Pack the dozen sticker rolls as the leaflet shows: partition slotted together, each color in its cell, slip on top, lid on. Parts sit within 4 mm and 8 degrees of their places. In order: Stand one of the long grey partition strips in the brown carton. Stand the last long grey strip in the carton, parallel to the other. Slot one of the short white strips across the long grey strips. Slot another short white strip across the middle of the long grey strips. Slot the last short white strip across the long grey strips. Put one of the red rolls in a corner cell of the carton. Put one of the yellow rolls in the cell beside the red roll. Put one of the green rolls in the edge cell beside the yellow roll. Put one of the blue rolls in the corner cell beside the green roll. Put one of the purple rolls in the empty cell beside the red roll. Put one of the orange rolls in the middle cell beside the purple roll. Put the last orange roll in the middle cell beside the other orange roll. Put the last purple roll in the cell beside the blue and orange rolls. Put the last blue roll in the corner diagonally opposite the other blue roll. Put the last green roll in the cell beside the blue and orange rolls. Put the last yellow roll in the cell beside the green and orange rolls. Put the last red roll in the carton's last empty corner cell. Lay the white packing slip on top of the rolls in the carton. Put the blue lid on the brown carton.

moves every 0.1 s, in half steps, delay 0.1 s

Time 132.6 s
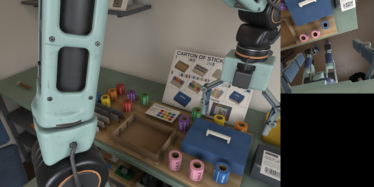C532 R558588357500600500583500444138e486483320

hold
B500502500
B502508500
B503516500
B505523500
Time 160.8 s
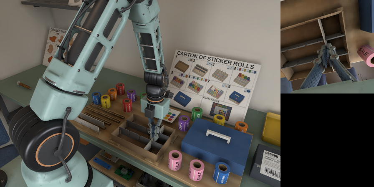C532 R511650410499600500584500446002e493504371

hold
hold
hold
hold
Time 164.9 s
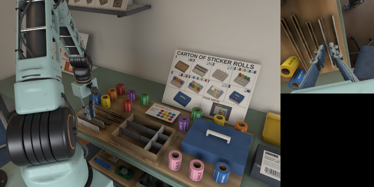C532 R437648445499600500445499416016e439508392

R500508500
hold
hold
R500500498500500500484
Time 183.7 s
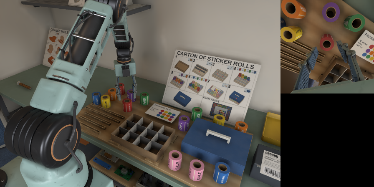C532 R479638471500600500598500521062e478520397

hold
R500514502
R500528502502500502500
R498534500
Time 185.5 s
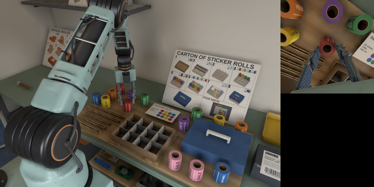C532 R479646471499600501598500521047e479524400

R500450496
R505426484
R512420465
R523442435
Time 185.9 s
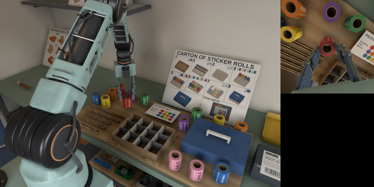C532 R479636470500600501598500521047e478517396

R529472408
R533494398
R533504402
R526516423e516478461
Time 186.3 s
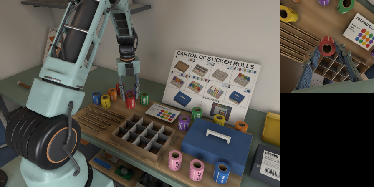C532 R485628452500600502598500521047e480504382

R517524447
R509524476
R502516492
R500508500
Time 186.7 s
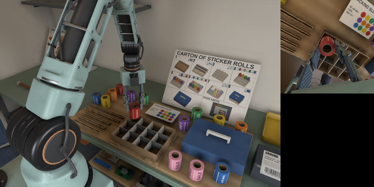C532 R489632440499600501598500521047e482501376

hold
hold
hold
R500518500
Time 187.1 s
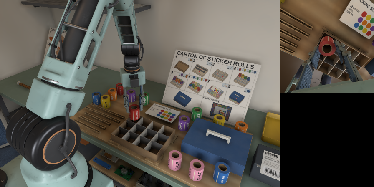C532 R489633440500600501598500521047e483502377

R500536500
R500544500
R500540500
R500532498
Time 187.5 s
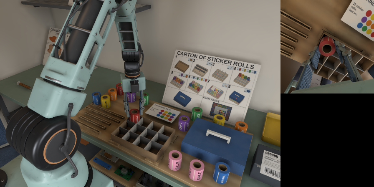C532 R489641440499600500598500521047e484505380

R500522500
R500510500
hold
hold
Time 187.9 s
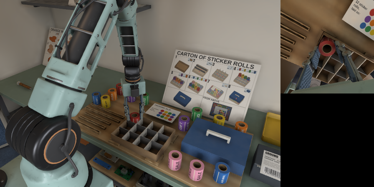C532 R489645439500600501598500521047e485508383

R500502500500500500510
hold
hold
hold
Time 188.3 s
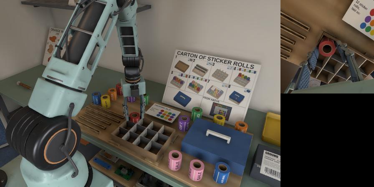C532 R489645440500600501598500521057e485508383

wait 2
R500478500
R496454504
R483442519
R464446536498500500503
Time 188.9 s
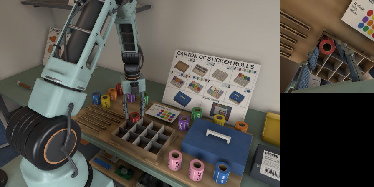C532 R489640440500600501598500521057e484505381

R445466557498500500500
R434486572
R428498576
R426500576
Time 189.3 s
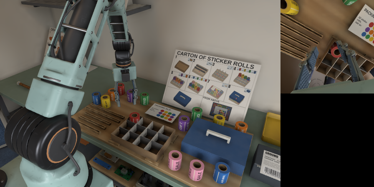C532 R478632451500600500598500521060e478505384

R426502576
R428504574
R428510574
R432518572
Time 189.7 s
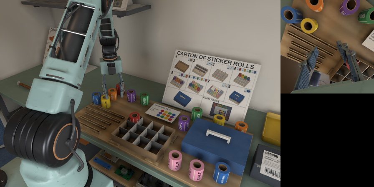C532 R462632467500600500598500521060e470513395

R447524557
R464524538
R483514517
R496506504
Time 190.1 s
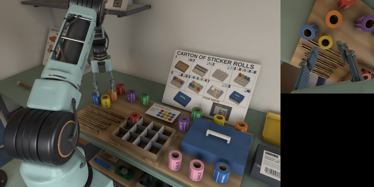C532 R450636479500600499598501521060e463524405

hold
hold
R500514500
R500528500
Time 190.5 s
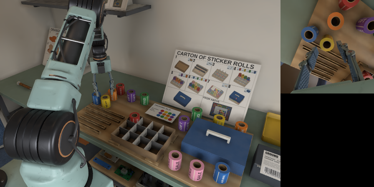C532 R449638480499600500598500521060e463525405

R500534500
R500530500500500500496
R500522500
R500510502
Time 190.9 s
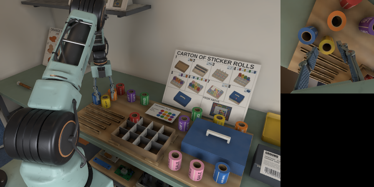C532 R449644480499600500598501521060e463528407

R500504500
hold
hold
R500500500500500500479
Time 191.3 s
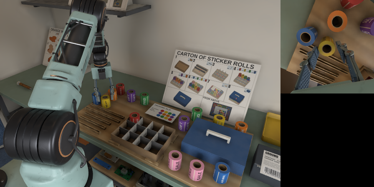C532 R449645480499600500598500521056e463529407

hold
hold
hold
hold
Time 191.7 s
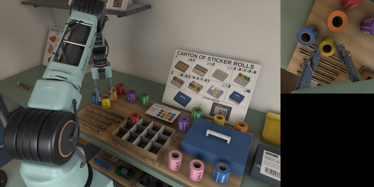C532 R449645481499600500598501521046e463529407

hold
hold
hold
R500478500
R500452500
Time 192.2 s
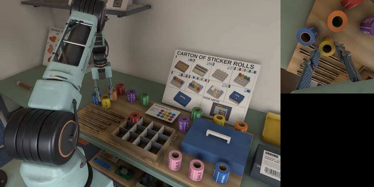C532 R449645480499600500598501521046e463529407

R500424498
R506410494
R527416475
R550434453e531442448
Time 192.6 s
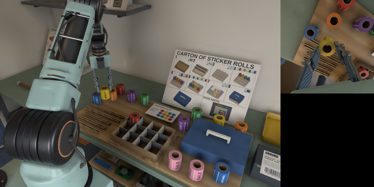C532 R450628479500600501598500521046e463521402

R567464436e541448446
R574486430
R576498428
R576500428
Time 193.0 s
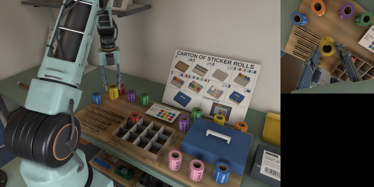C532 R465622465499600501598500521046e470509391

R576500428
R576500428
R576500428
R574500428
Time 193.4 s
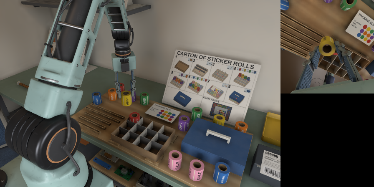C532 R482622450499600501598500521046e477501379

R574504428
R573512432
R553524449
R534532468
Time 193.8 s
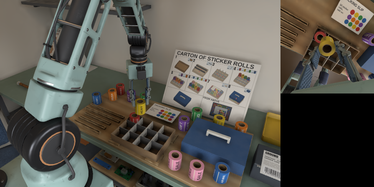C532 R498624435499600501598500521046e482497370

R515528485498500498500
R504516496
R500506500
hold
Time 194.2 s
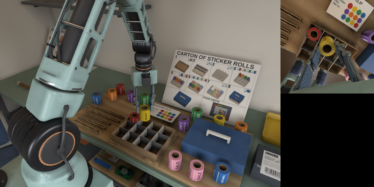C532 R501629432500600500598500521046e485499370

hold
hold
R498516500
R498534502
R498544502
